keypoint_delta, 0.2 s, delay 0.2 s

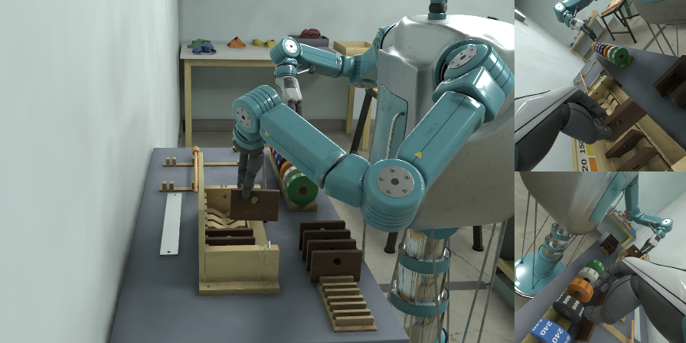R 111 427 1592, 0 100 0, 10 0 -100, 40, tips 15 19 124, 24 74 125, 6 74 125. L -12 433 1101, -12 99 -1, 10 0 -100, 6, tips 14 -35 125, 24 -56 126, 6 -57 125. Base. Camera 601, 1 34 94, 100 -3 0

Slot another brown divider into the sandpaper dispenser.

R500500500500500505501500496t500501500i500500500m500501500 L453521527497499508498499495t502483495i498511496m500507496 B500500500
